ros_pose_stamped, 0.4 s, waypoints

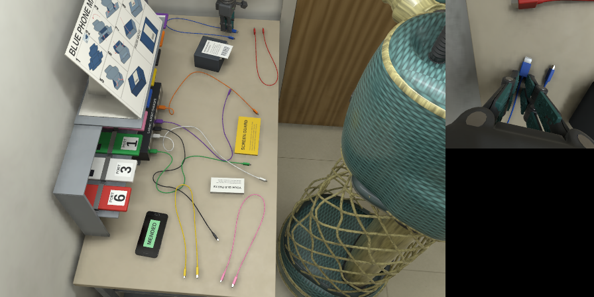R 893 -344 21, 0 1 -100, -26 96 1, 15. Base. Camera 60 898 1396, 30 -43 -85, -82 -57 0
pose: {position: {x: 0.8934, y: -0.3438, z: 0.0214}, orientation: {x: 0.133, y: -0.991, z: -0.003, w: 0.002}}
gripper: {position: 0.0148}
base: {forward: 0.0000, left: 0.0000, turn_left: 0.000}

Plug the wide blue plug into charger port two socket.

pose: {position: {x: 0.8782, y: -0.3393, z: 0.0604}, orientation: {x: 0.235, y: -0.972, z: -0.001, w: -0.001}}
gripper: {position: 0.0080}
